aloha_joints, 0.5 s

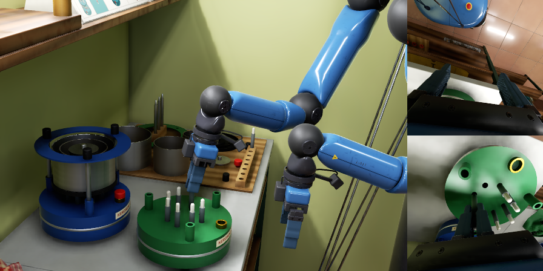R joints -40 27 82 -5 -98 21, 515 129 142, 20 6 -98, -30 95 0, 12. L joints 6 -25 135 0 -106 -6, 281 235 100, 6 0 -100, 0 100 0, 94. Torso joints 731. Base. Camera 429 1271 719, 5 -93 -36, -100 -8 5
[0.100, -0.444, 2.357, 0.004, -1.855, -0.102, 1.00, -0.703, 0.480, 1.429, -0.080, -1.715, 0.375, 0.12, 0.731, 0.000, 0.000, 0.000]

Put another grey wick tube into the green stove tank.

[0.102, -0.438, 2.352, 0.005, -1.857, -0.104, 1.00, -0.701, 0.479, 1.404, -0.079, -1.692, 0.375, 0.00, 0.731, 0.000, 0.000, 0.000]
